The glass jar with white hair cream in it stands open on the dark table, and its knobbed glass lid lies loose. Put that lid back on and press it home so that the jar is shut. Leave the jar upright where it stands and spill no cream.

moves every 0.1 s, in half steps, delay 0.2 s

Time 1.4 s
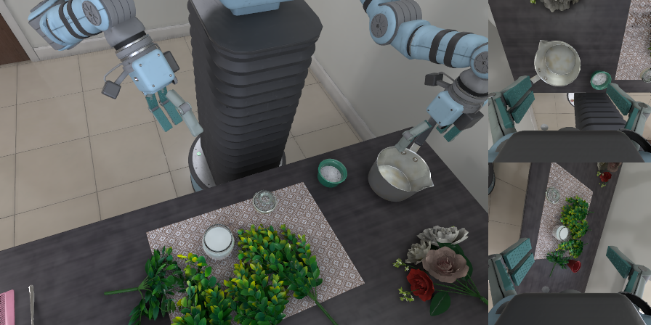C557 R486617336551575458536437432120e417604393 L614631351500600500407500464120e594592405

R580598476532558448500
R579598492535556454500
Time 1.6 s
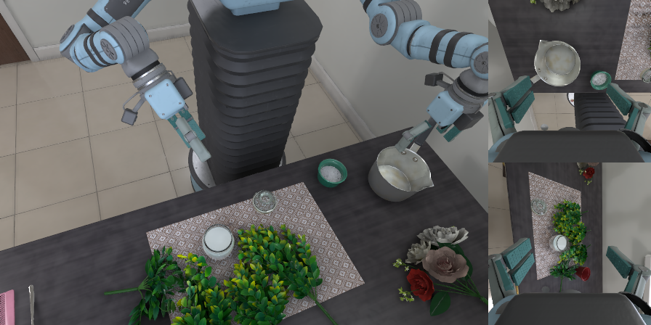C557 R492624332556570455516438423120e421611393 L614631351500600500407500464120e594592405

R576598505538554459500
R575596516539552462500
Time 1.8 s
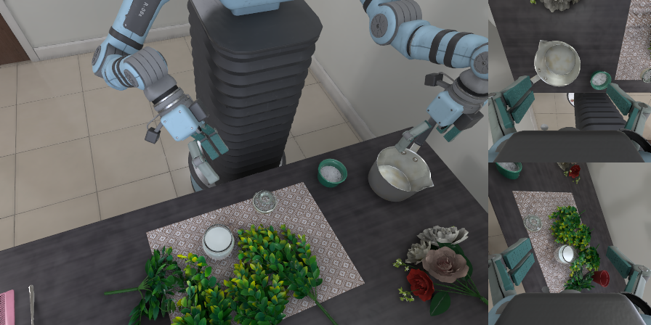C557 R502636329559565452484450415120e438630399 L614631351500600500407500464120e594592405

R571586525538546468500
R564574530533538472500
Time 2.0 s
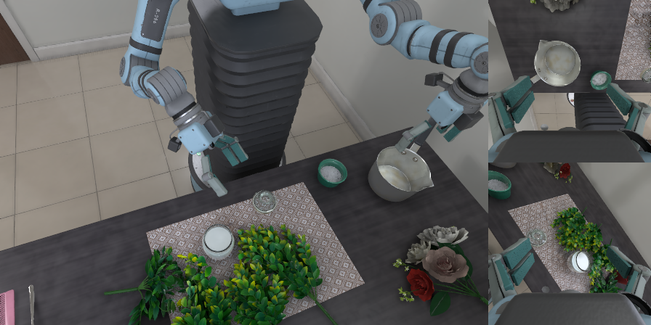C557 R508644330559564450467463413120e444634403 L614631351500600500407500464120e594592405

R557562534531532478500
R547550532527526482500
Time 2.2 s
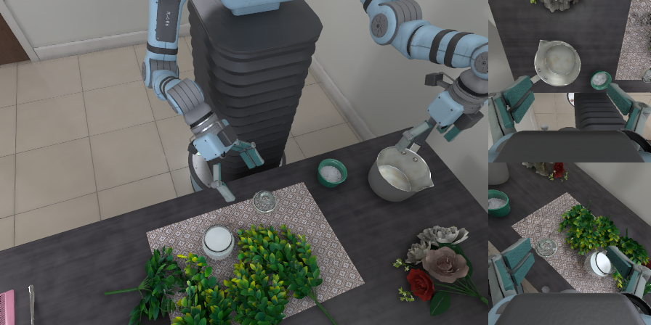C557 R517654333558563449448481417120e460642412 L614631351500600500407500464120e594592405

R538536526521520487500
R524524517513512494500
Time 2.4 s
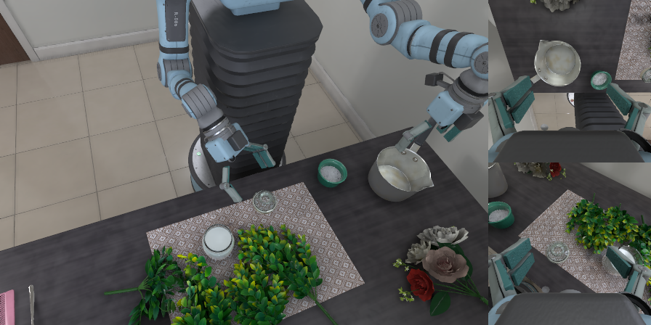C557 R522660337558565450439493421120e467644417 L614631351500600500407500464120e594592405

R512510510507506496500
hold
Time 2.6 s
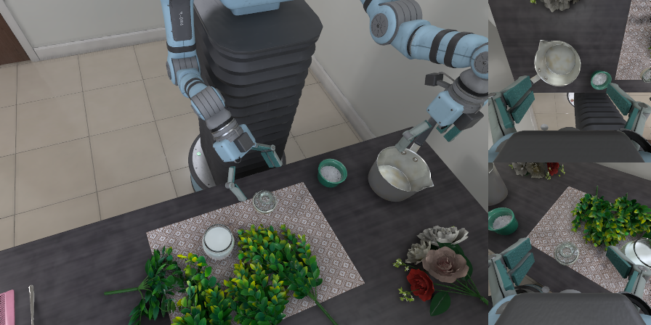C557 R525662339557565450435499424120e471645420 L614631351500600500407500464120e594592405

hold
R500500500
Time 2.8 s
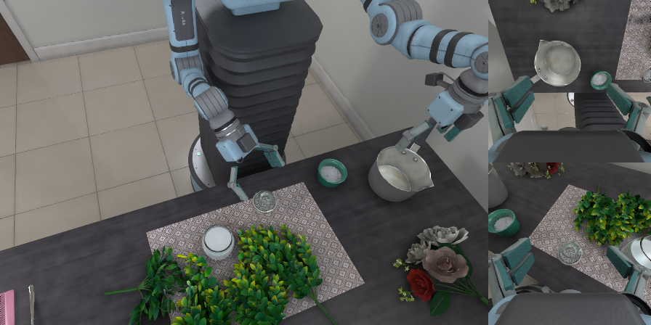C557 R525663339557566450434500425120e471645421 L614631351500600500407500464120e594592405

hold
R504506498500500500460
R505516493500500500460
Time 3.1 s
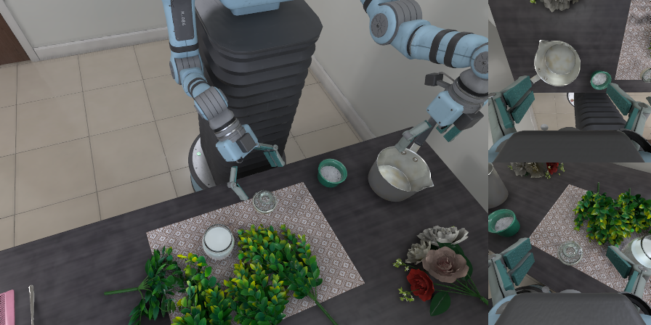C557 R525663339557566450434500425120e471645421 L614631351500600500407500464120e594592405

R508528489500500500460
R510534488500500500460
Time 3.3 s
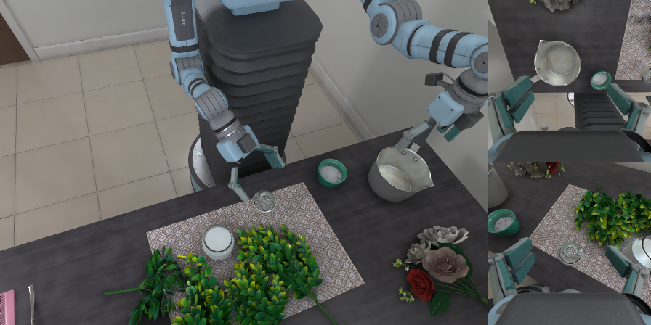C557 R526664339557566451434500425105e472645420 L614631351500600500407500464120e594592405

R507532492498500501471
R504526494
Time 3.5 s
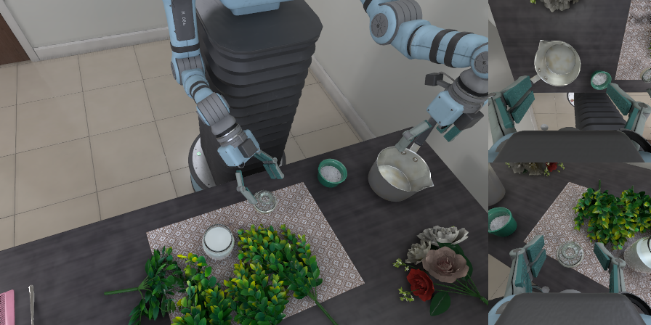C557 R527668337557566451434501425065e473645420 L614631351500600500407500464120e594592405

R501522497500500500496
R500514500
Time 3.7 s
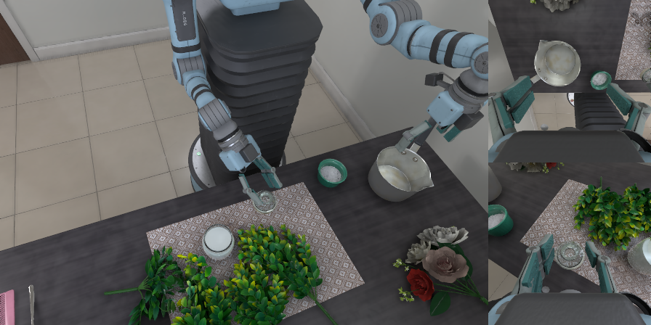C557 R527671337557566450434500425057e473645420 L614631351500600500407500464120e594592405

R500508500
hold
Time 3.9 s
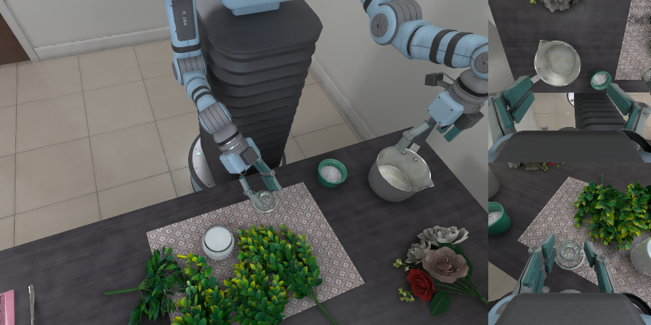C557 R527672336557566451434500425052e473645420 L614631351500600500407500464120e594592405

hold
R498500501500500500460
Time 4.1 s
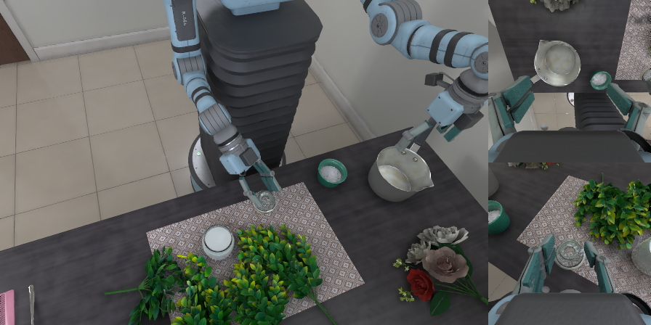C557 R527673336557566451434500425052e473645420 L614631351500600500407500464120e594592405

R498500501500500500460
R500500500500500500460
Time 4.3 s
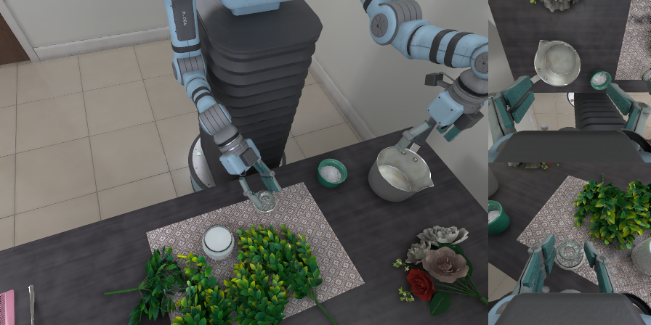C557 R527673336557566451434500425045e473645420 L614631351500600500407500464120e594592405

R500500500500500500490
R500500500500500500490
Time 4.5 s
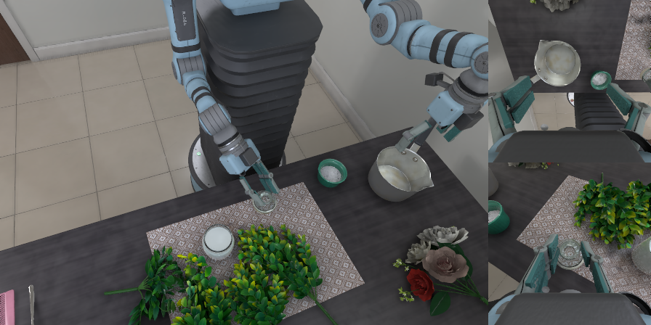C557 R527673336557566451434500425040e473645420 L614631351500600500407500464120e594592405

R500500500500500500490
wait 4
R500480500
R499458498500502500500
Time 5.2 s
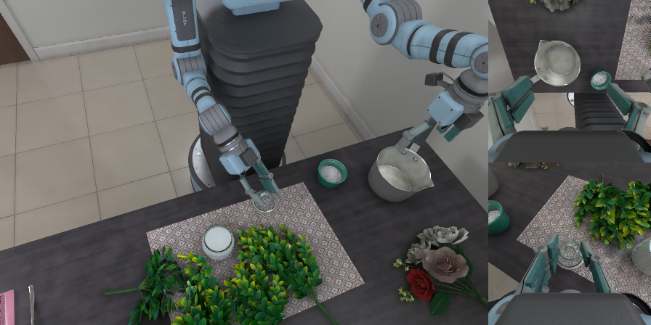C557 R527673336557566451434500425039e473645420 L614631351500600500407500464120e594592405

R496432496500510500500
R493416490500520500500
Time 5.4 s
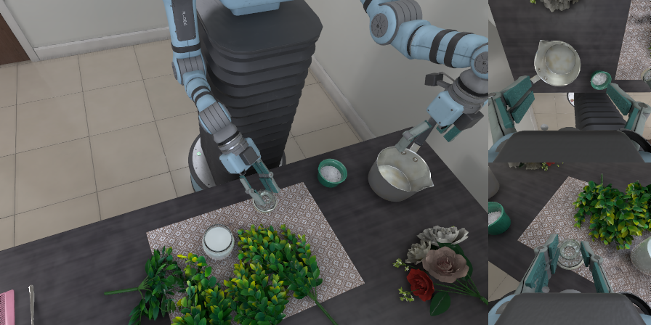C557 R527669336557566450434500425039e473644420 L614631351500600500407500464120e594592405

R483408479500528500500
R471410463500534500500
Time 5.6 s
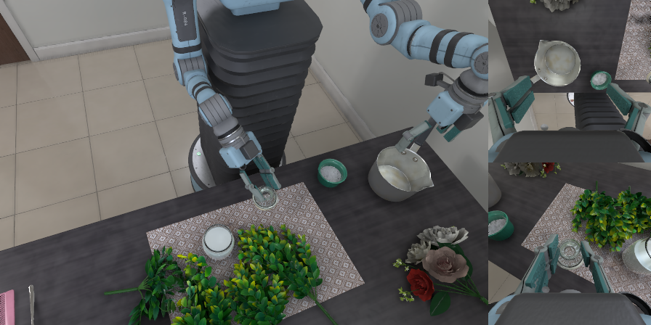C557 R526663336554566448431500428039e474644419 L614631351500600500407500464120e594592405

R453432445500536500500
R437454428498536501500
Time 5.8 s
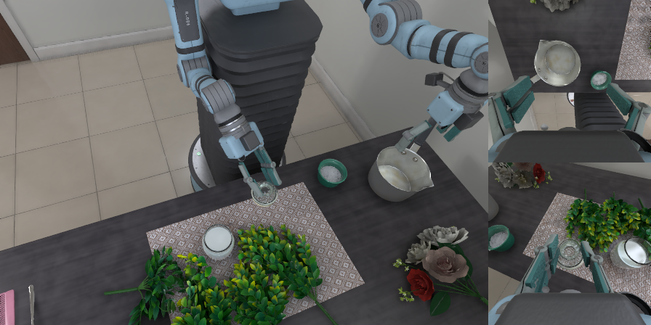C557 R523652332547566441422500438039e478643415 L614631351500600500407500464120e594592405

R429478419497536499500
R425490417497536499500
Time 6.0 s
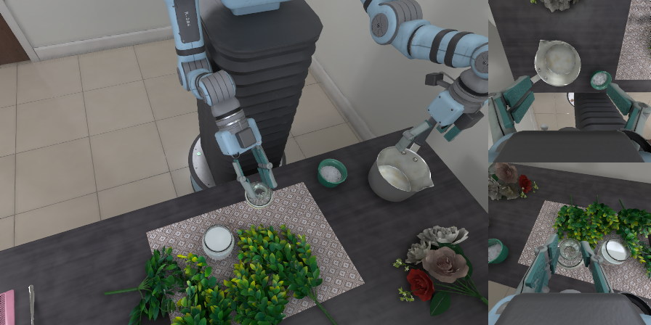C557 R518647326539566436415500448039e476641409 L614631351500600500407500464120e594592405

R431500425498534501500
R437506433498532501500
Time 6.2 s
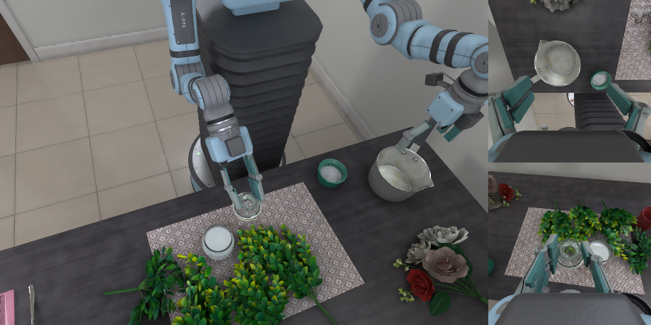C557 R512646319534566433410501456039e474640406 L614631351500600500407500464120e594592405

R450508449498526501500
R463506462498518501500
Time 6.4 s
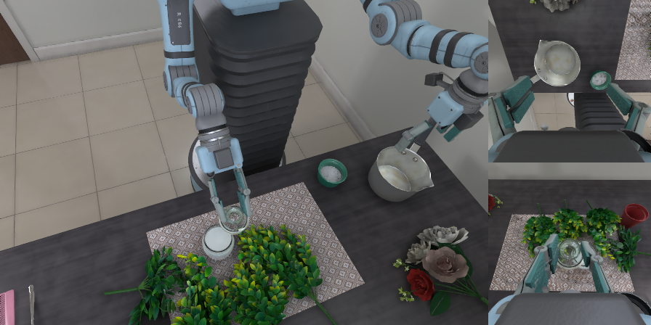C557 R504647310524566429405500468039e470638400 L614631351500600500407500464120e594592405

R481502480498510501500
hold
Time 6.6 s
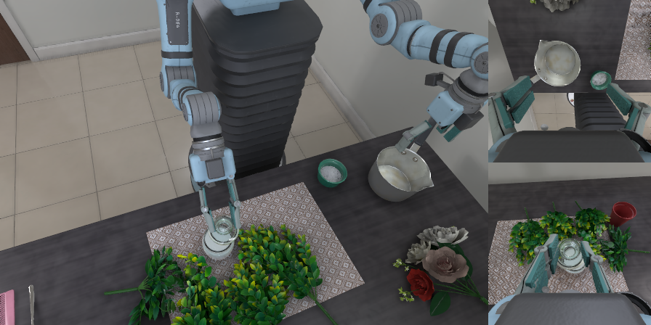C557 R500648306519566427403500475039e469637397 L614631351500600500407500464120e594592405

hold
hold
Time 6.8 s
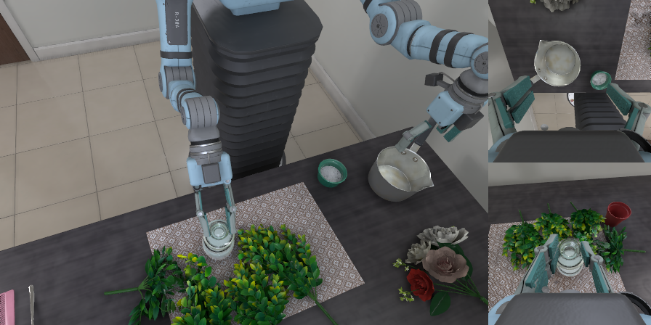C557 R499648305517566427403500477039e469636397 L614631351500600500407500464120e594592405

hold
hold
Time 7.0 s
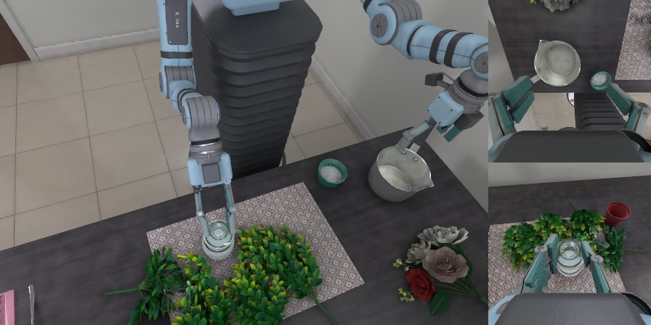C557 R499648305517566427403500477039e469636397 L614631351500600500407500464120e594592405

R497512504513500503500
R498522505525500505500
R500524500530500507500
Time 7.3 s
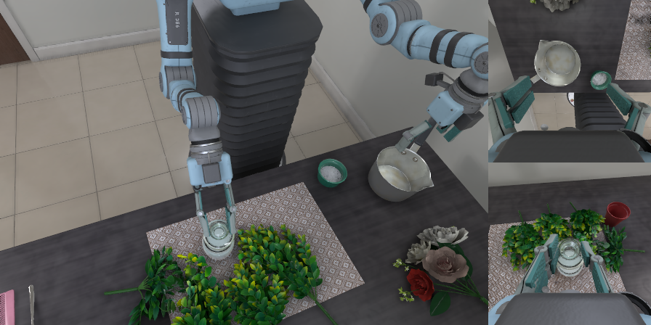C557 R499648305517566427403500477039e469636397 L614631351500600500407500464120e594592405

R502520495526500507500
R503514492515500504500
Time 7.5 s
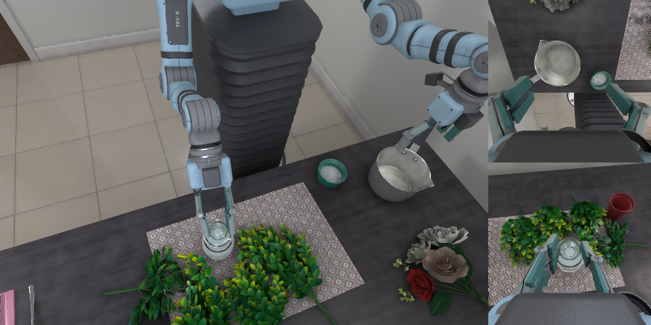C557 R499651305515575436403500477039e471634393 L614631351500600500407500464120e594592405

R503508492
R499508498489500496500
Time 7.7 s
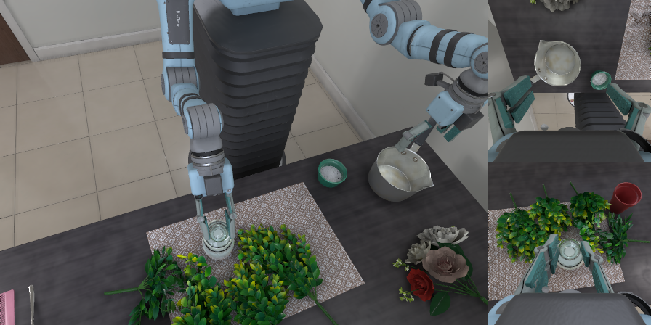C557 R499653304514580441403500477039e472632390 L614631351500600500407500464120e594592405

R497508508477500494500
R496514513470500493500
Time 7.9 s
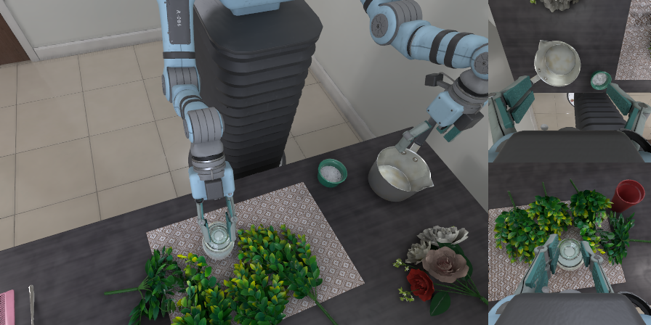C557 R499654303514580441403500477039e472631389 L614631351500600500407500464120e594592405

R496516515472500494500
R498516510483500497500
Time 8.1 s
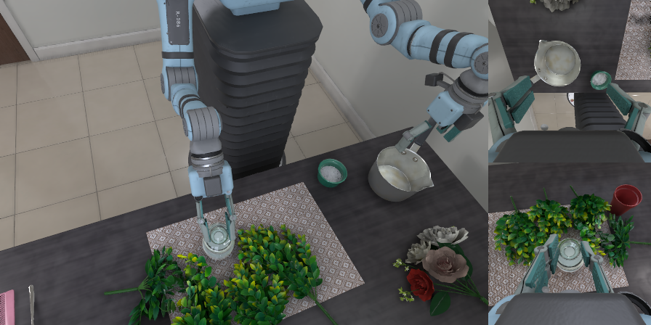C557 R499655305516571432403500477039e469636397 L614631351500600500407500464120e594592405

R500516504
R500518500
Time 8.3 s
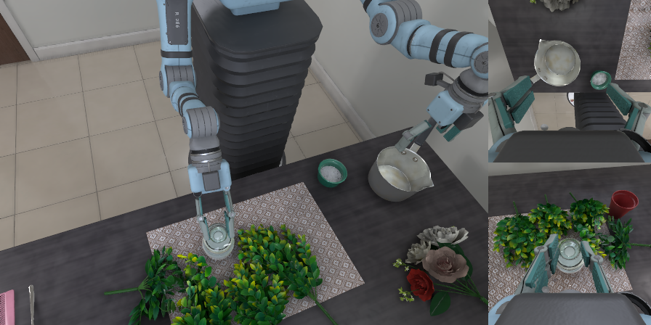C557 R498657306517566427403500477039e468639401 L614631351500600500407500464120e594592405

R500520500
R500524500502500499500
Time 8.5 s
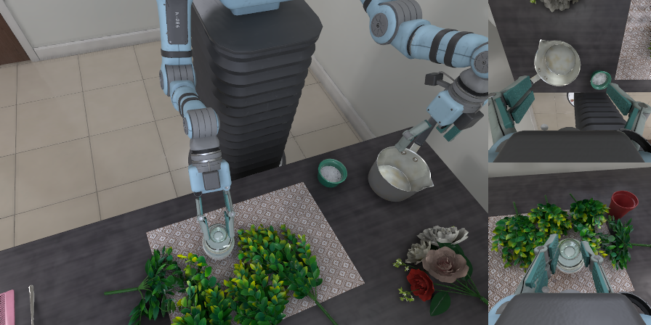C557 R498658306517565426403500477039e468639402 L614631352500600500407500464120e594592405

R499528498
hold
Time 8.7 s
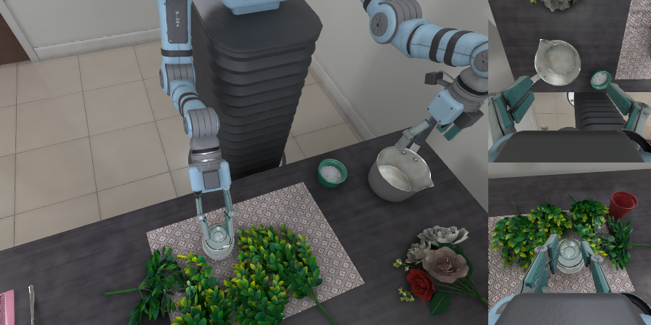C557 R498658307517564425403499477039e468639403 L614631352500600500407500464120e594592405

hold
R501516497
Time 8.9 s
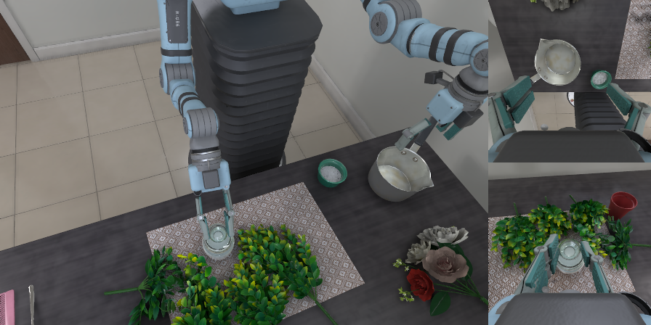C557 R498658307518563425403500477039e467639403 L614631352500600500407500464120e594592405

R501508497507500501519
R501506497
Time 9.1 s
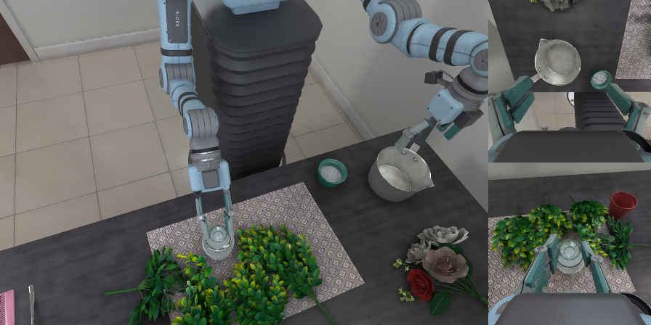C557 R498658307518564425403500477039e467639403 L614631352500600500407500464120e594592405

R501500497
hold
